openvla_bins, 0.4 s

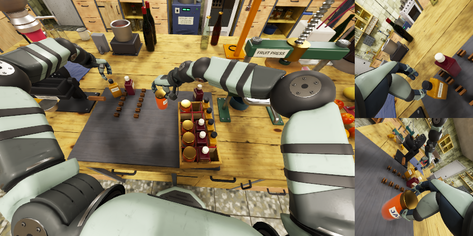R -76 -112 597, -14 47 87, -84 -52 14, 45, tips 13 10 104, 20 67 105, 5 67 105, -9 35 49. L -375 -230 699, 0 56 83, -8 83 -56, 35, tips 12 -15 105, 20 -63 106, 6 -63 106, -8 -34 55. Base. Head 13 56. Camera 621, 0 -56 -83

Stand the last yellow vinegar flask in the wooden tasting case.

192 138 86 125 115 104 95 128 128 128 128 128 128 128 128 128 128 129 127 128 128 128 128 128 128 113 128 128 128 128 128 128 128 128 128 128 128 128 128 128 128 128 128
